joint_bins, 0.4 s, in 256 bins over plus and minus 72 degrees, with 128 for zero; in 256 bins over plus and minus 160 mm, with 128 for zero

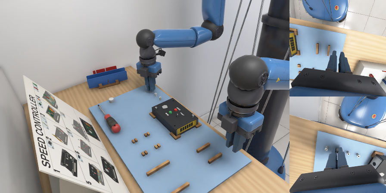R joints 6 -9 112 0 -103 -31, 374 -247 41, 0 0 -100, -43 90 0, 8. L joints -1 -5 118 0 -113 0, 392 213 95, 0 0 -100, 1 100 0, 12. Torso joints 729. Camera 774 460 566, -37 -73 -57, -85 52 -10

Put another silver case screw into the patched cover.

121 132 137 128 115 100 1 128 129 127 128 128 128 32 128
